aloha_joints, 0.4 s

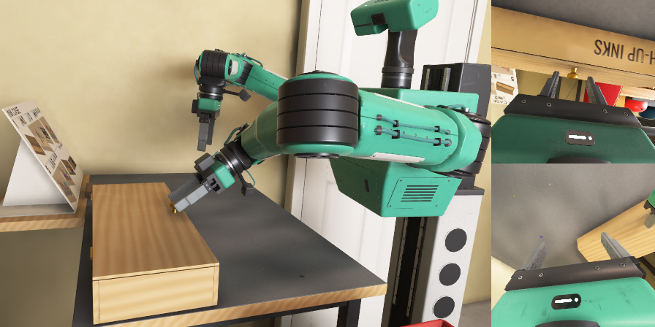R joints 117 39 -100 114 106 -87 87, 512 -145 193, 8 -2 -100, 26 97 0, 108. L joints 99 27 -106 123 38 -92 110, 593 83 102, 80 12 -59, -15 99 0, 55. Torso joints 557. Base. Camera 632 881 351, -22 -96 -20, -98 21 6
[1.731, 0.478, -1.856, 2.149, 0.662, -1.600, 1.913, 0.50, 2.034, 0.685, -1.753, 1.986, 1.859, -1.527, 1.524, 0.98, 0.557, 0.000, 0.000, 0.000]

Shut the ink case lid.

[1.776, 0.498, -1.787, 2.237, 0.786, -1.673, 1.911, 0.63, 2.034, 0.684, -1.754, 1.987, 1.858, -1.527, 1.525, 0.98, 0.557, 0.000, 0.000, 0.000]
